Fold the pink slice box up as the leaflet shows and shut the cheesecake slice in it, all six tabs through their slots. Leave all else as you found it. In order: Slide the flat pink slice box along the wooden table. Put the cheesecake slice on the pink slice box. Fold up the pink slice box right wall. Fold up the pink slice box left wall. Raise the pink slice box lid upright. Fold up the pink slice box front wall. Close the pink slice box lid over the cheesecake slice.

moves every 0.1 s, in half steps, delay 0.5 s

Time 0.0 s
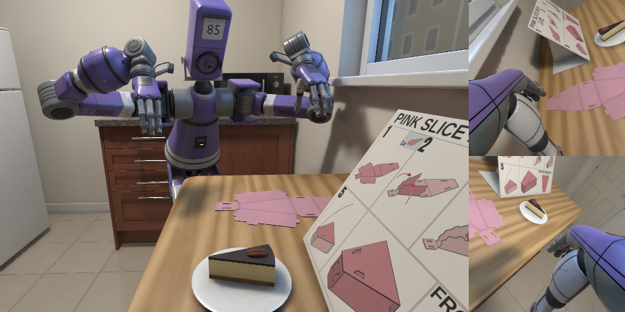C515 R448527428500600500534500406096t515488623i521606624m504606625r487607622e371510453 L557519450500600500466500594096t515512623i521394624m504394625r487393622e586522512

hold
B499499501
B498495504
B496491508
B494486512
B492481516
B491477519
B489473522
B488470525
B486467528
B485464531
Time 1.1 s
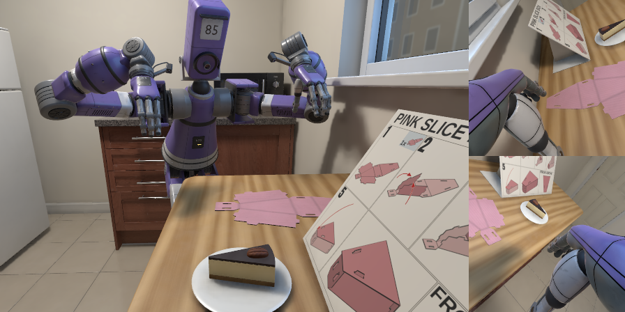C515 R447527428500600500537500407096t515488623i521606624m504606625r487607622e368510450 L554519454500600500463500593096t515512623i521394624m504394625r487393622e581522517

B485463531
B485461532
B484461533
B484460534
B484461533
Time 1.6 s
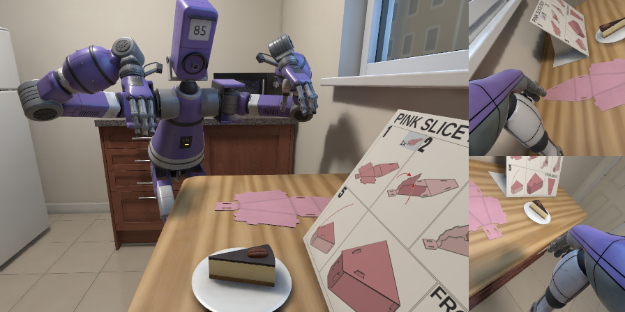C515 R441527427500600500545500411096t515488623i521606624m504606625r487607622e360510442 L546519463500600500455500590096t515512623i521394624m504394625r487393622e566522529

B485462531
B486465529
B487468527
B488470526
B489473523
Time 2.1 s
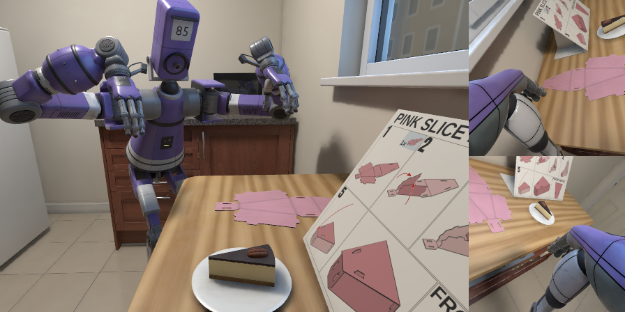C515 R434527426500600500555500417096t515488623i521606624m504606625r487607622e352510431 L534519474500600500445500584096t515512623i521394624m504394625r487393622e546522542

B490477520
B492481516
B494485512
B496490508
B498495504
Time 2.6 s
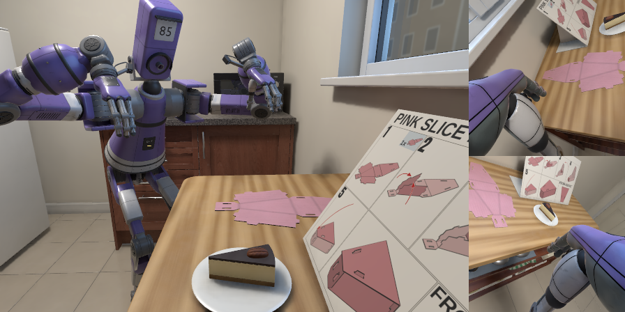C515 R428527424500600500563500423096t515488623i521606624m504606625r487607622e346510421 L522519482500600500437500577096t515512623i521394624m504394625r487393622e528522551

B500498502
B501497503
B503494506
B504489510
B506486513
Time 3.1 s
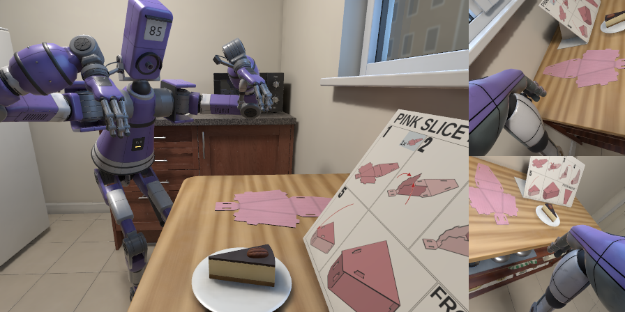C515 R424527423500600500567500426096t515488623i521606624m504606625r487607622e343510417 L516519485500600500433500574096t515512623i521394624m504394625r487393622e520522553

B507482516
B508479519
B510476522
B511475524
B512472527
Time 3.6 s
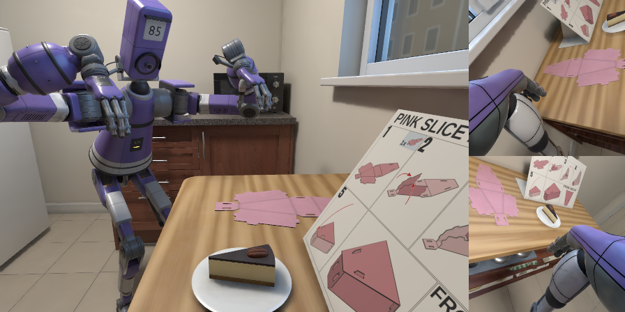C515 R426527421500600500569500427096t515488623i521606624m504606625r487607622e345510412 L516519485500600500431500573096t515512623i521394624m504394625r487393622e518522553

B513469529
B514467530
B515466532
B516464534
B517462535
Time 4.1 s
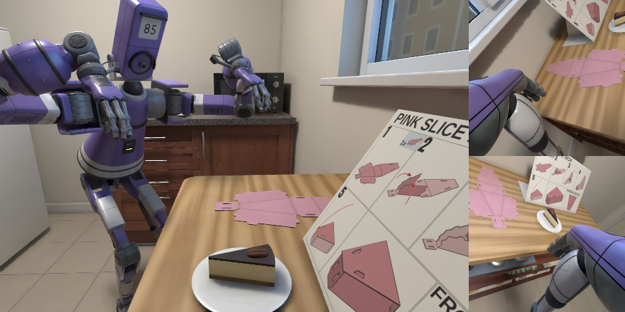C515 R430527412500600500574500433096t515488623i521606624m504606625r487607622e350510396 L515519483500600500426500567096t515512623i521394624m504394625r487393622e511522551

B517461536
B517461536
B518460538
B518461537
B517461537
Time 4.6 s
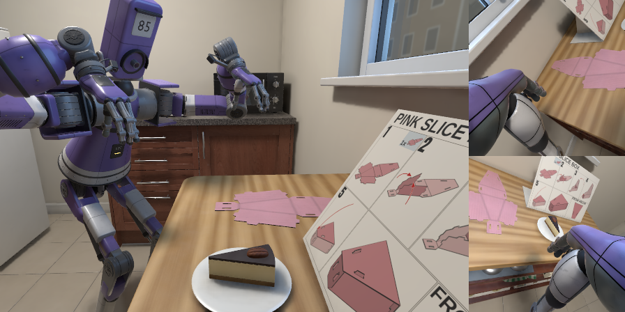C515 R438527398500600500582500443096t515488623i521606624m504606625r487607622e360510373 L513519479500600500418500557096t515512623i521394624m504394625r487393622e501522547

B517461537
B517462536
B517462535
B516464534
B515465532
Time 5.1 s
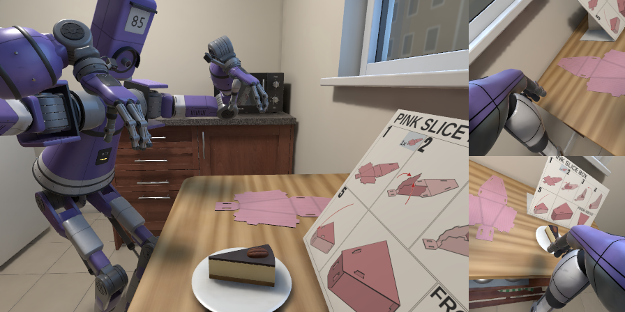C515 R447527385500600500589500454096t515488623i521606624m504606625r487607622e374510350 L512519476500600500411500547096t515512623i521394624m504394625r487393622e490522540

B514467531
B513470528
B512473526
B510475523
B509478520
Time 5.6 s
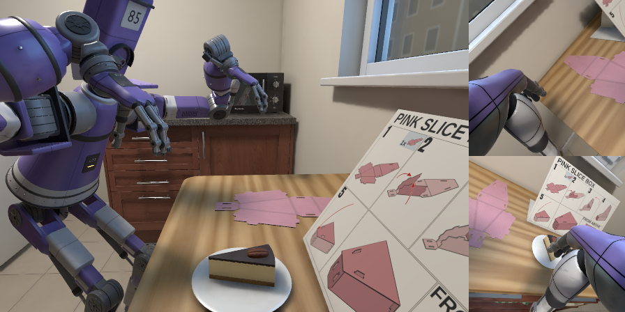C515 R459527373500600500594500466096t515488623i521606624m504606625r487607622e390510329 L511519471500600500406500534096t515512623i521394624m504394625r487393622e481522533

B508481517
B507485514
B505488511
B503492508
B502495505
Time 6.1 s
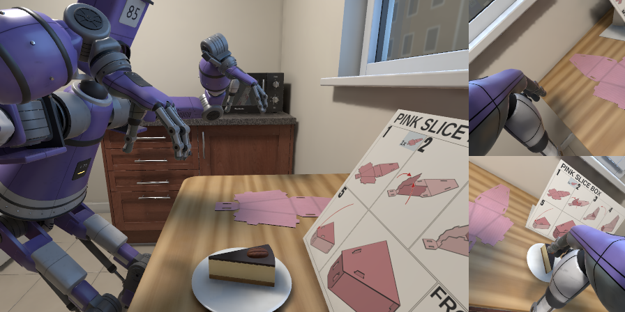C515 R468527366500600500597500475096t515488623i521606624m504606625r487607622e403510316 L510519468500600500403500525096t515512623i521394624m504394625r487393622e475522528

hold
hold
hold
hold
hold
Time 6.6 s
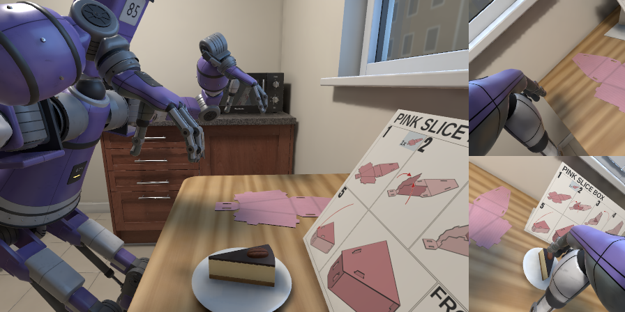C515 R472527363500600500598500479096t515488623i521606624m504606625r487607622e409510311 L510519467500600500402500521096t515512623i521394624m504394625r487393622e473522525

hold
R500494500 L500494500
R499480501e514504503 L499478501e499482499
R499462501e523498508 L497462500e496464499
R499450499e521488510 L499450501e494454497
R500446500499500499500e518478510 L500448500e497452494
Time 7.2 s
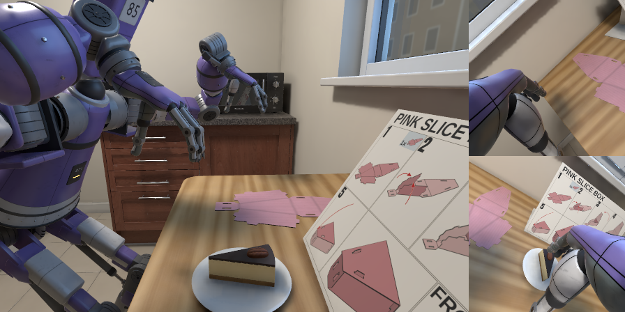C515 R472527363500600500598500479096t515488623i521606624m504606625r487607622e409510311 L510519467500600500402500521096t515512623i521394624m504394625r487393622e473522525

R500448500e516474510 L501448499e497452494
R501456499500500500500e511472508 L501456499e496456496
R501470499e503476506 L500470500e493466501
R503486500e504488504 L501486501e494482500
Re506500503 Le496492501
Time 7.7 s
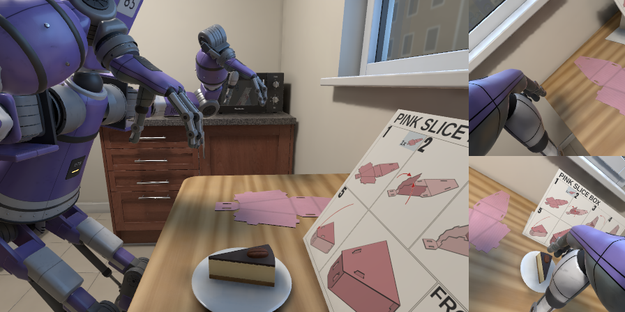C515 R472517363501600500598499479096t515488623i521606624m504606625r487607622e414508313 L510509468500600500402500521096t515512623i521394624m504394625r487393622e473513524

L501502499
R499498501500500500500
hold
L500498500
R500500500501500501500
